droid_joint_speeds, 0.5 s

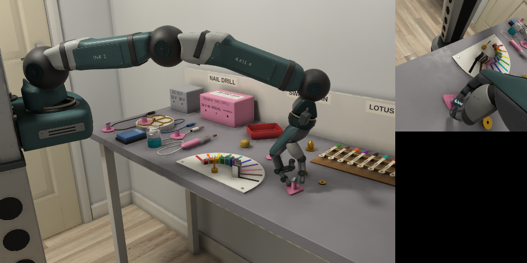R joints 40 75 36 83 -155, 534 -440 827, 9 -41 -91, -43 81 -40, 9, tips 15 30 124, 16 64 125, 6 43 74. Torso joints 624. Base. Camera -68 -1092 1273, 44 84 -34, 88 -48 -5

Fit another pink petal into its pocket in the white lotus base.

[0.00, 0.01, -0.01, 0.00, 0.02, 0.98, 0.000, 0.011, -0.002, 0.001, -0.013, -0.003, 0.000, 0.000, 0.000, 0.000, 0.000, 0.000, 0.000]
